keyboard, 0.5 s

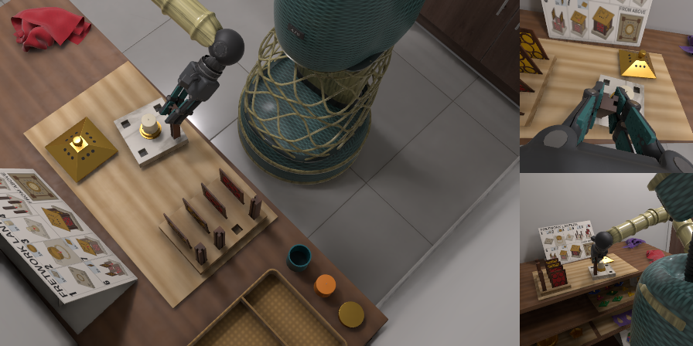R -144 1360 718, -58 69 -43, -53 8 84, 19. Camera 1506, 5 92 38, 100 -6 0

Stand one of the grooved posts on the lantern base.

> a1 f8 s2 i2 x11
